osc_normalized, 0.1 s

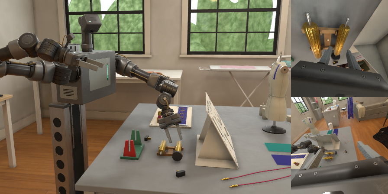R 396 -403 1189, 87 37 -32, 39 -92 2, 110. L 616 -62 792, 45 -33 -83, 89 26 38, 46. Camera 1074 -1392 1326, -41 88 -22, 91 42 -1

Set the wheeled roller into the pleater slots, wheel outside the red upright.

[0.000, 0.000, 0.000, 0.000, 0.000, 0.000, -1.00, 0.020, -0.021, -0.040, 0.000, 0.000, 0.000, 0.17]
